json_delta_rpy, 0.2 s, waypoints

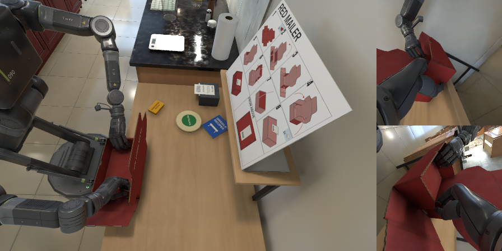R 487 -373 855, 53 6 -85, 2 100 8, 0, tips 15 40 124, 22 53 125, 4 53 125, -12 50 120, -28 52 109. L 431 -145 821, 31 -26 -91, 13 96 -23, 14, tips 16 -37 122, 21 -67 125, 4 -66 124, -12 -66 121, -28 -65 109. Base. Camera 686 -585 1647, 6 56 -82, 100 1 7

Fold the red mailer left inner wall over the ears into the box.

{"right": {"position": {"x": -0.2, "y": 0.4, "z": -1.1}, "rotation": {"roll": 0.0, "pitch": 0.1, "yaw": 0.1}, "thumb": {"thumb_x": 0.0, "thumb_y": 23.0, "thumb_z": -10.0}, "index": {"index_x": -2.0, "index_y": -17.0, "index_z": -8.0}, "middle": {"middle_x": 1.0, "middle_y": -6.0, "middle_z": -4.0}, "ring": {"ring_x": 0.8, "ring_y": -4.7, "ring_z": -2.5}, "little": {"little_x": 0.1, "little_y": 0.0, "little_z": 0.0}}, "left": {"position": {"x": 0.1, "y": -0.8, "z": 0.1}, "rotation": {"roll": -0.2, "pitch": 0.0, "yaw": -0.1}, "grip": 0.00, "thumb": {"thumb_x": 2.0, "thumb_y": -17.8, "thumb_z": -7.1}, "index": {"index_x": -0.9, "index_y": 10.4, "index_z": -2.9}, "middle": {"middle_x": 0.4, "middle_y": 4.9, "middle_z": -1.7}, "ring": {"ring_x": 0.0, "ring_y": 1.7, "ring_z": 0.0}, "little": {"little_x": 0.1, "little_y": 0.3, "little_z": 0.0}}}
